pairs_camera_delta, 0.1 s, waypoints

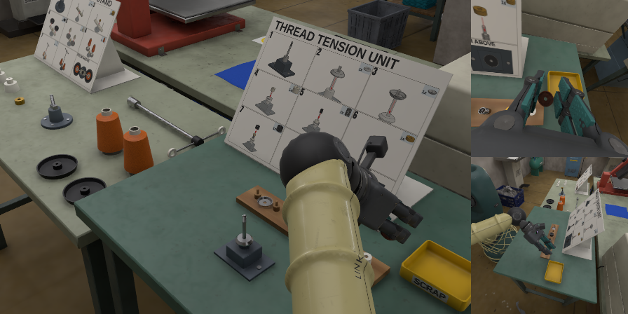R 245 94 786, 64 35 68, 51 47 -72, 29. Camera 620, 0 -84 -54

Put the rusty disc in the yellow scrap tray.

position x=+70 y=+20 z=-2 rotation rx=+0.2 ry=-0.5 rz=-0.6 grip=-5
